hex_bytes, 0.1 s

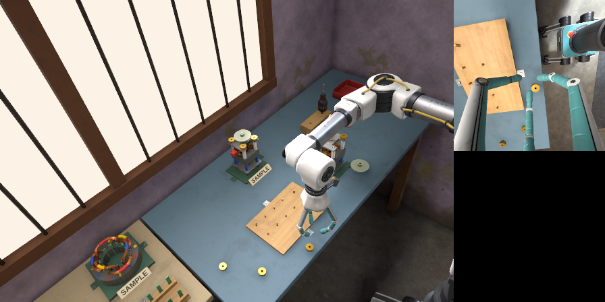R 140 943 598, 0 100 1, 9 1 -100, 38, tips 0 -26 199, 22 13 199, -22 13 200. Base. Camera 1004, -10 68 73, 99 15 0

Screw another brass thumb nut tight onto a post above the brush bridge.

7CD84F832800800800C8B800800800800800800800800800800800800
